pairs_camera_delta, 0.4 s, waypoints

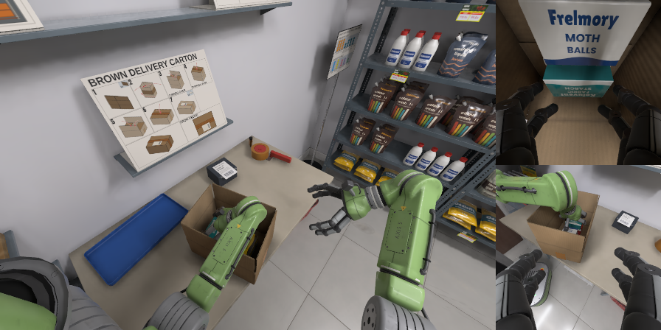R 208 139 618, -77 32 55, 15 -74 65, 110, tips 18 -63 147, 18 63 147, -18 63 147, -18 -63 146. L -135 237 778, -58 38 72, -42 62 -66, 105, tips 18 60 147, 18 -61 147, -18 -41 146, -18 41 146. Base. Camera 792, 0 -73 -68

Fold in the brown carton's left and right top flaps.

R: position x=+0 y=+0 z=+0 grip=-1 thumb thumb_x=+0 thumb_y=+0 thumb_z=-1 index index_x=+0 index_y=+0 index_z=+0 middle middle_x=+0 middle_y=+0 middle_z=-1 ring ring_x=+0 ring_y=+1 ring_z=+0 | L: position x=+0 y=-53 z=-50 rotation rx=-0.1 ry=-0.1 rz=+0.0 grip=-1 thumb thumb_x=+1 thumb_y=-2 thumb_z=+0 index index_x=+0 index_y=+0 index_z=+0 middle middle_x=+0 middle_y=-17 middle_z=+0 ring ring_x=+0 ring_y=+18 ring_z=+0 | base forward=+0 left=+0 turn_left=+0.0
